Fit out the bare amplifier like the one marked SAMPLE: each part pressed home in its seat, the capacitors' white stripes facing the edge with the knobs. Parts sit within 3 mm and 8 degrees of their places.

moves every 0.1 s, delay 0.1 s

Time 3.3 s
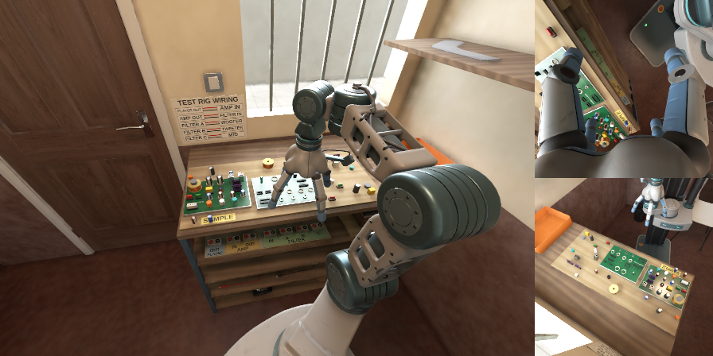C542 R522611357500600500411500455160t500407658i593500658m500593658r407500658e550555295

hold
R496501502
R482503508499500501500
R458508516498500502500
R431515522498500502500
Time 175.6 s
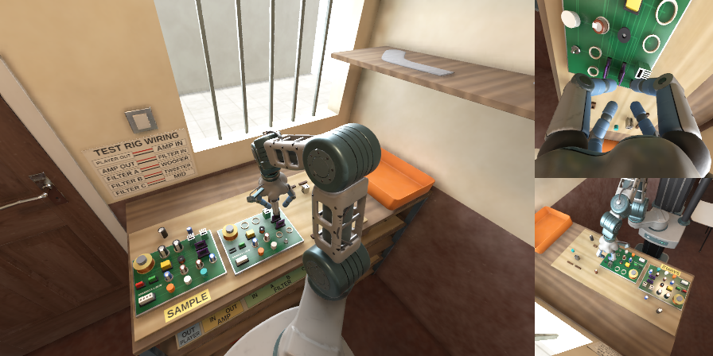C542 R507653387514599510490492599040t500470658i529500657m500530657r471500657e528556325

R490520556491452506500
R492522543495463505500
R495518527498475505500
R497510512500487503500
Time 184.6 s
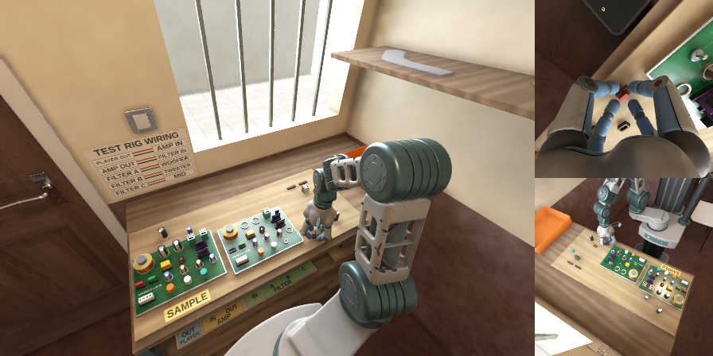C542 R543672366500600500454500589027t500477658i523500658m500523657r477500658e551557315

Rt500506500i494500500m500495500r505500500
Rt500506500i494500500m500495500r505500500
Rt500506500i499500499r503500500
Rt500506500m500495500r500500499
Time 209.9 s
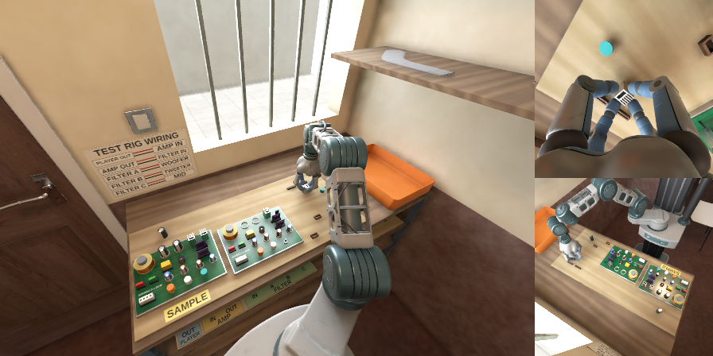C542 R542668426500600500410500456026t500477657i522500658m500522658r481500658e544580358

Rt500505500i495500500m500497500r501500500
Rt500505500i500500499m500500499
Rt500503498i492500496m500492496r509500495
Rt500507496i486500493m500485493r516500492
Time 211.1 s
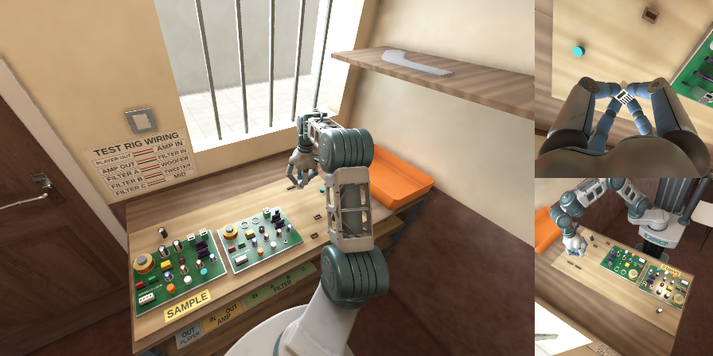C542 R529654414500600501401500512021t500480656i519500657m500520658r483500658e539567345

R455500457499558501500e487483472
R456500458499558501500e489486473
R463500463499549500500r519501490e490489478
R472500474499535500500
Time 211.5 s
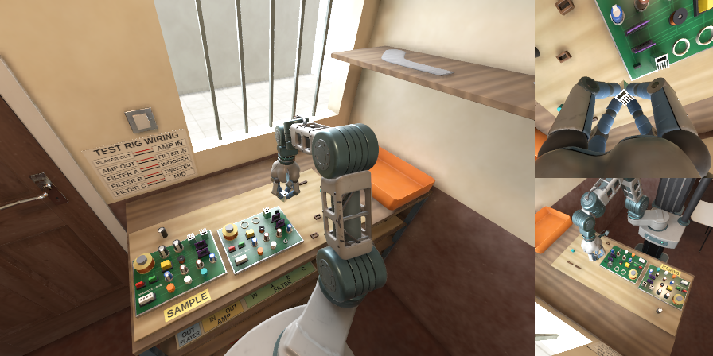C542 R513653398500600501434500575020t500480656i519500657m500520658r483500658e534561336

R484500486499520501500
R494500494499509501500
hold
hold
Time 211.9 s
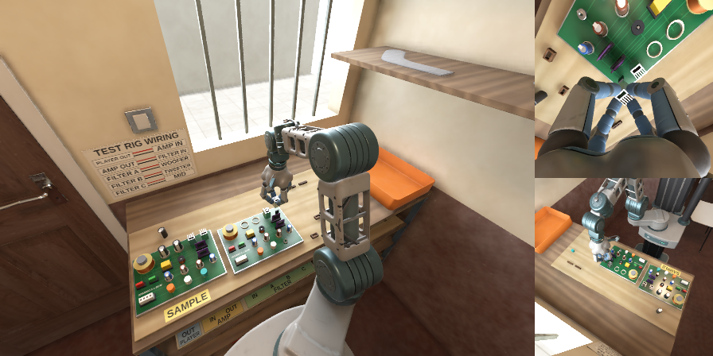C542 R507654393500600500455500589020t500480656i519500657m500520658r483500658e532559332

hold
R501507500501499501500
R502514500502499502500i481501490r519501490
R501514500
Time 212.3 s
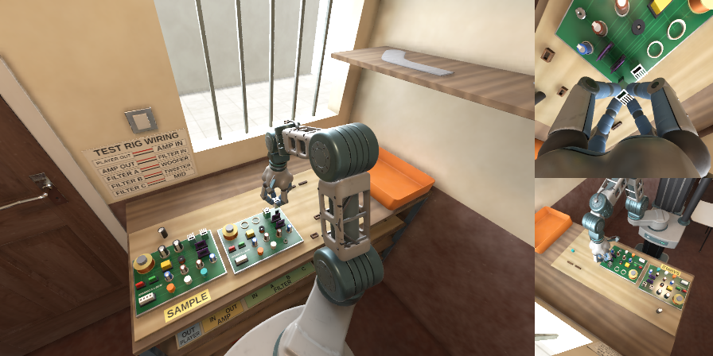C542 R507656393499600501455499589020t500480656i519500657m500520658r483500658e532559332

R500509500
R500507500t500509496i481501490r519501490
R500508500i481501490r519501490
R500510500i481501490r519501490
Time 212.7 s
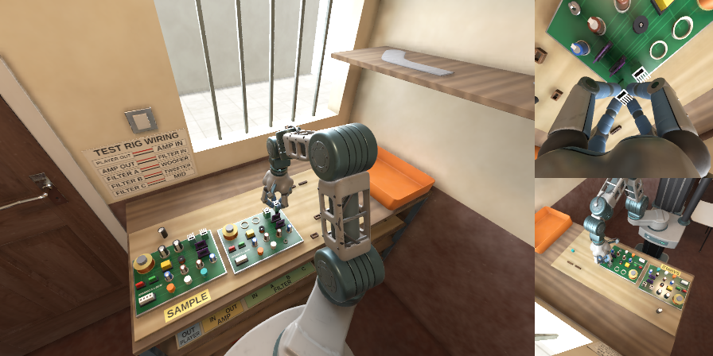C542 R507660393498600501454498589020t500480656i519500657m500520658r483500658e532560333

R500511500i481501490r519501490
R500510500i481501490r519501490
R500508500i481501490r519501490
R500505500i481501490r519501490
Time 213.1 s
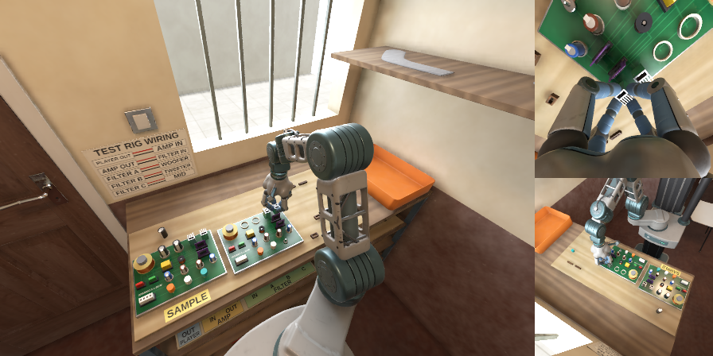C542 R507664393498600501454498589020t500480656i519500657m500520658r483500658e532561335

Ri481502490r519502490
Ri481502490m500481490r519502490
Ri481502490r519502490
Ri481502491r519502490
Rt500505498i490501495m500490495r510501495
R500501501t500499500i500500499m500499500r501500500
R500500501t500498500i502500500m500502500r498500500
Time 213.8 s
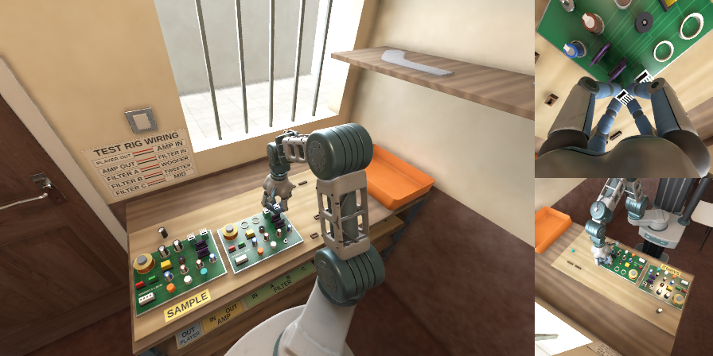C542 R507665393498600502454498589021t500480656i519500657m500520658r483500658e532561335

R501500501t500497500i503500500m500503500r497500500
hold
hold
hold
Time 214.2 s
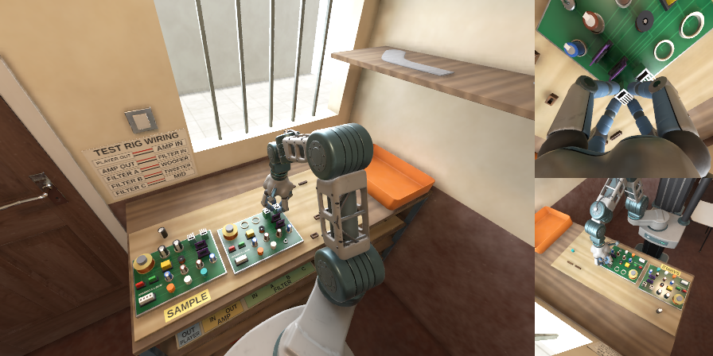C542 R508664393498600501454498589026t500477657i522500657m500522658r480500658e532561335

Rt500501500
Rt500502500
Ri502500501
R500495500
R500489500
R500484500i501500500
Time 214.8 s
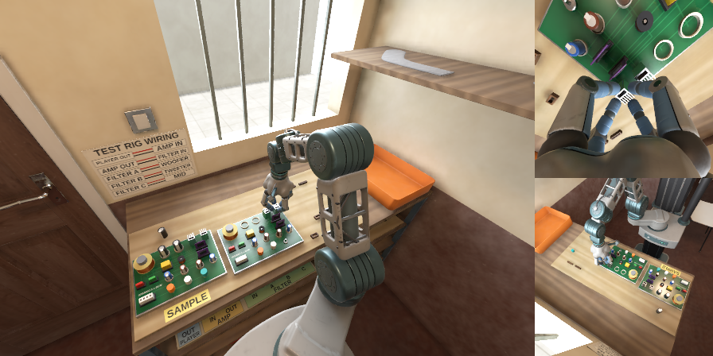C542 R508663393498600501454498589026t500478657i523500658m500523658r480500658e532561335

R499485500m500501500r497500500
R499490500t500499501r496500500
Rt500498501
hold
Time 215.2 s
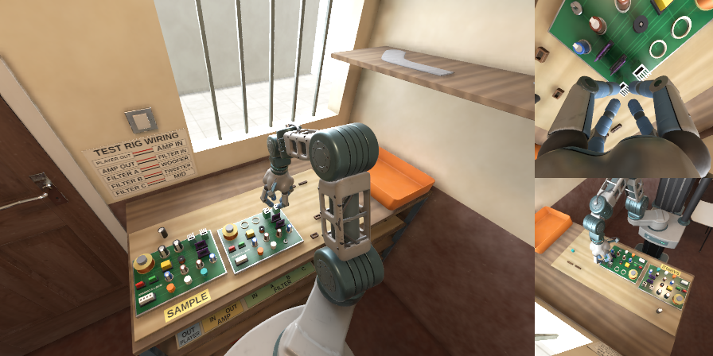C542 R508658393498600502454498589027t500478657i524500658m500524658r477500658e533560332

hold
R503500501500501500500t500492500i507500500m500507500r493500500
R507500505500502500500
R522500514500505500500
R538501524500508499500
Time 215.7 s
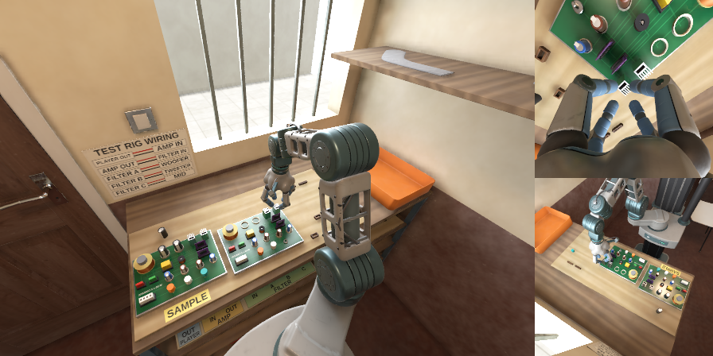C542 R510658395498600501456498590040t500470658i529500658m500529658r471500658e534560334

R552501532499512499500
R559502537499514500500
R562506540500514500500
R562511540500514499500
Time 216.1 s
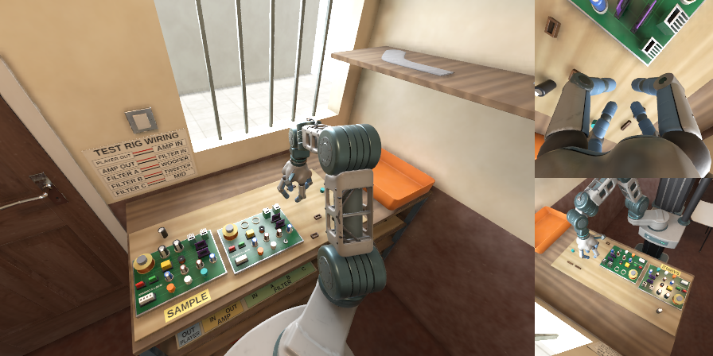C542 R532659408499600500473499596043t500469658i531500658m500531658r469500658e541566344

R561514539500514499500e524529532
R557515536500513499500
R545512527501510499500
R528508518501506499500
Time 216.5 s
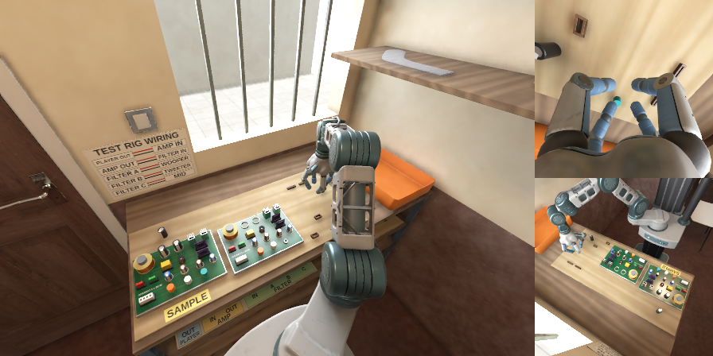C542 R557664423499600499492501600043t500469658i531500658m500531658r469500658e550578357

R512503510
hold
hold
hold
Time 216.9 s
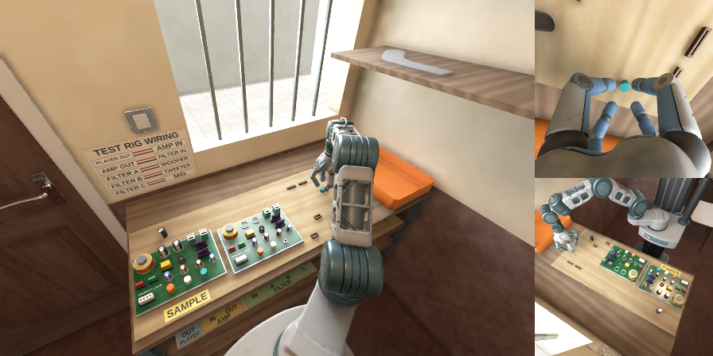C542 R563666427500600500495500600043t500469658i531500658m500531658r469500658e552580359

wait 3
R499500500
hold
R499500500
hold
hold
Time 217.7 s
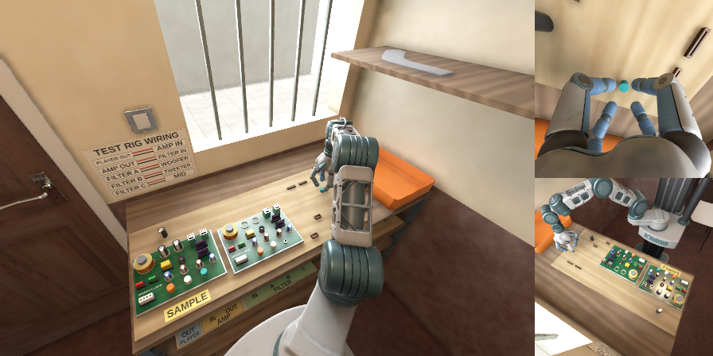C542 R562666427500600500495500600043t500469658i531500658m500531658r469500658e551580359

R498505499t500505500i494500500m500494500r506500500
R498510498
R498514499t500505500m500494500r506500500
R500515500t500505500i494500500m500494500r506500500
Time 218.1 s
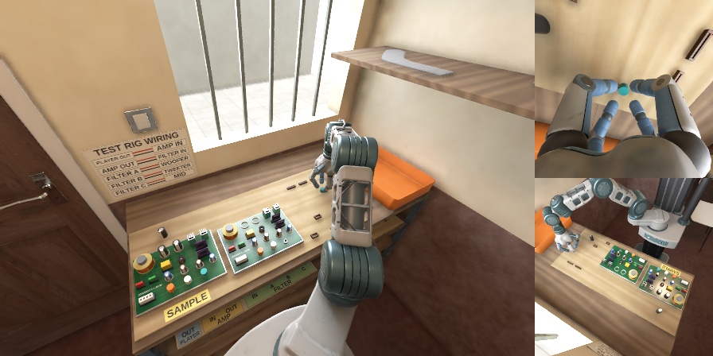C542 R562668427500600500495500600034t500473658i526500658m500526658r474500658e551580359

R500513500t500505500i494500500m500494500r506500500
R500509500t500505500i494500500m500494500r506500500
R500504500t500505500i494500500m500494500r507500500
Rt500505500i494500500m500494500r506500500
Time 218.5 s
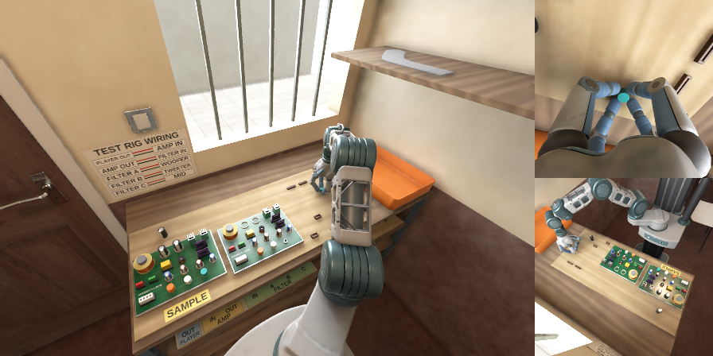C542 R562673427500600500495500600020t500480658i519500658m500519658r481500658e551582360

R500500500t500505500i494500500m500494500r507500500
Rt500501500i498500499m500498499r503500499
Rt500509495i484500491m500485491r517500491
Rt500518489i471500481m500472481r529500480
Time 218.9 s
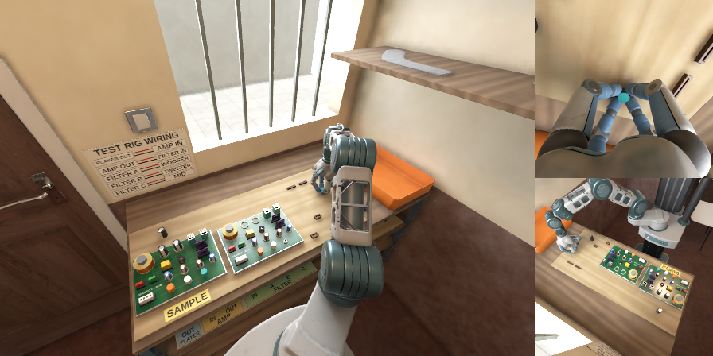C542 R562673427500600500495500600017t500481658i518500659m500517659r482500659e551582360

Rt500524485i463500474m500464474r537500473
R500497500i464500474
R500488500t500522486
R499477498
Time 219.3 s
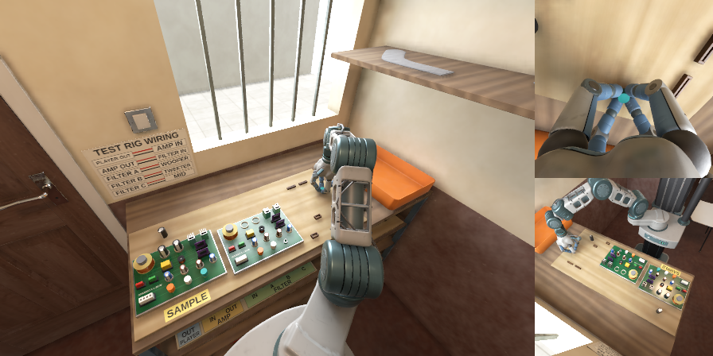C542 R562672427500600500495500600013t500484656i516500657m500515657r484500658e551582360

R494467491500501500500
R487463481
R476473465500501500500
R467487452500502500500e492468458
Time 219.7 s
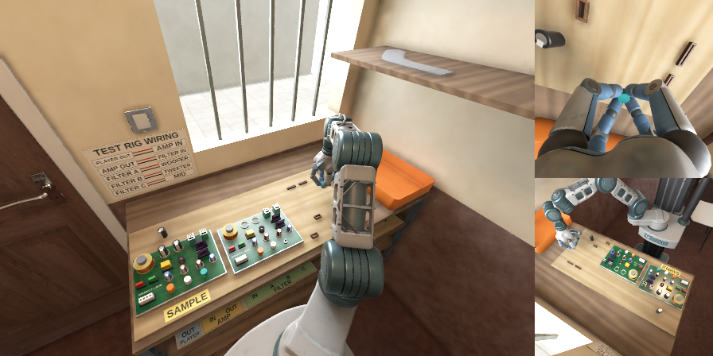C542 R558659421500600501496499600013t500484656i516500657m500516657r484500658e550575354

R462497444499502500500
R462499441499502501500
R460501441499502501500
R460501441499502501500
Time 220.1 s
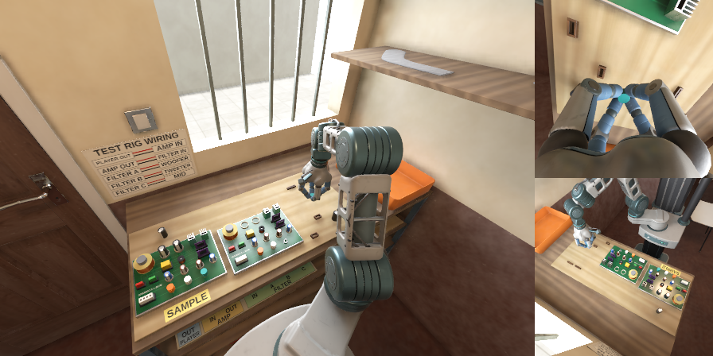C542 R540658395500600501500499600013t500484656i516500657m500516657r484500658e545559330

R460502441499502500500
R460504441499502500500t500521488
R460506442498502501500
R463506446498502501500
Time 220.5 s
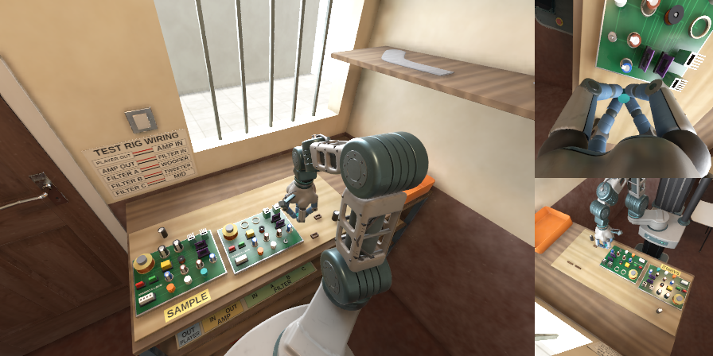C542 R523659370500600501503499600013t500484656i516500657m500516657r484500658e542554313

R472505459e506498481
R481503473499501500500e507499491
R491502487
R496501496
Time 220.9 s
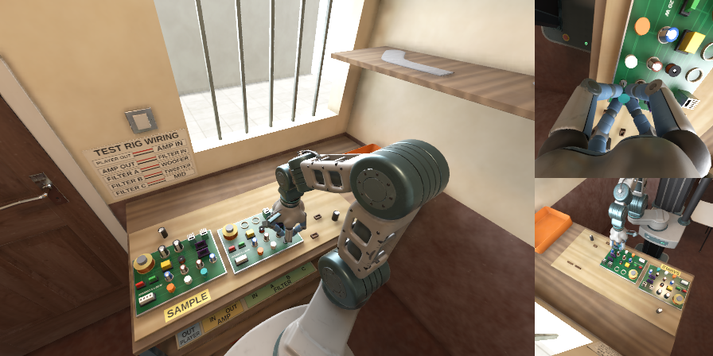C542 R514661358501600501504499600013t500484656i516500657m500516657r484500658e544554307

hold
hold
R500503500
R500506500
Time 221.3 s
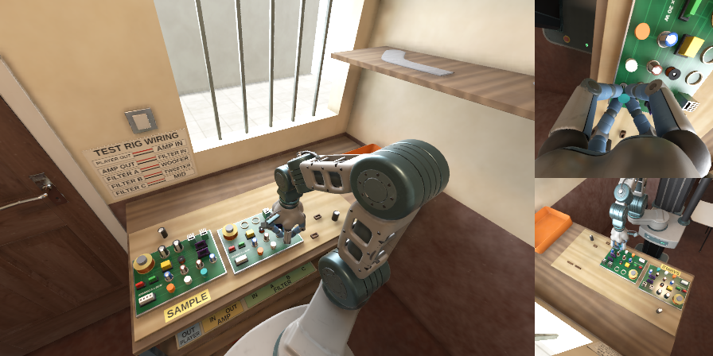C542 R514661358500600500504500600013t500484656i516500657m500516657r484500658e544554307

R500508500
R500507500
R500507500501500500500e501501505
R500508500e502502505
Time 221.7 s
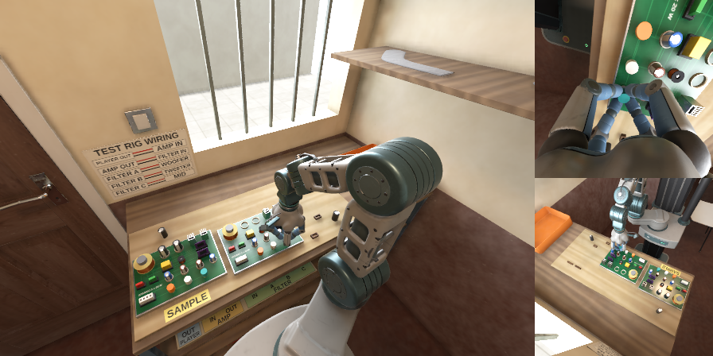C542 R514664358500600500504500600013t500484656i516500657m500516657r484500658e543554309

R500508500
R499509500
R499509500
R499508500
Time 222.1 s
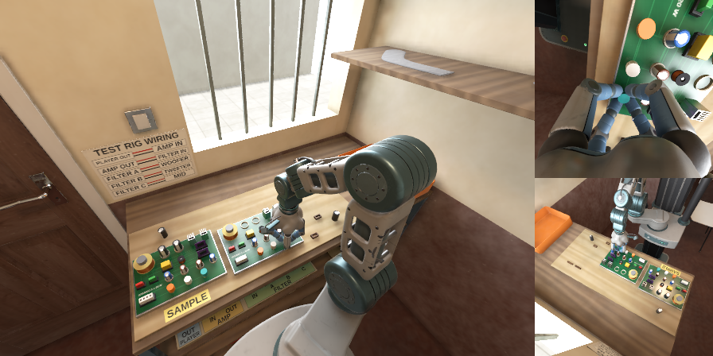C542 R514667358500600501504499600013t500484656i516500657m500515657r484500658e543555311

R499508500
hold
R499507500t500522486i466500475
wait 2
R499503500t500511494i481500489m500481489r519500489
R499500501t500500501i500500501m500499500r500500501
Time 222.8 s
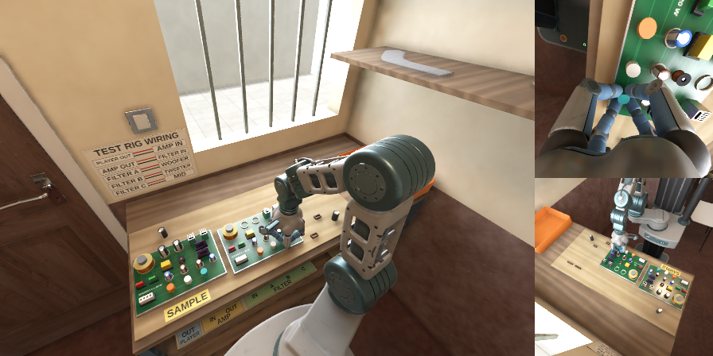C542 R514668358500600501504499600013t500483656i516500657m500515657r484500658e543555311

Rt500498500i502500500m500502500r498500500
Rt500496500i504500500m500504500r496500500
R499500500t500496499i504500499m500504499r496500499
R500498500
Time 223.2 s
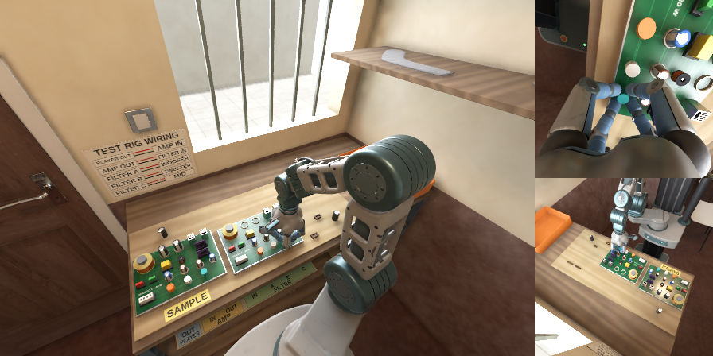C542 R514668358500600501504499600019t500480656i519500657m500518657r481500658e543555311

R500493500t500499500m500502500
R500489500t500500501i502500501m500503501r497500500
R500485500t500499501
R500484500i502500501
